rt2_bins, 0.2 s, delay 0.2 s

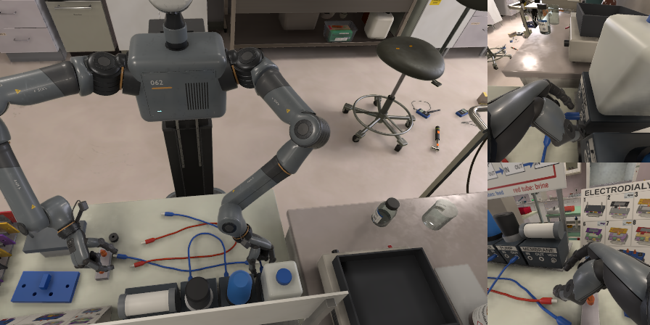R 489 -265 954, 6 67 -74, 100 -9 0, 19, tips 26 20 124, 26 72 125, 6 40 65, -13 38 59. L 565 210 913, 60 -4 -80, 26 -93 24, 24, tips 28 -15 123, 26 -70 125, 6 -40 65, -13 -38 59. Base. Camera 918 36 1937, -61 14 -78, 15 99 6

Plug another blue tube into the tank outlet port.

0 128 128 128 128 128 128 204 128 128 128 128 128 128 128 128 128 128 128 128 128 128 128 128 128 128 175 126 131 128 128 128 128 128 128 128 128 128 128 128 128 128
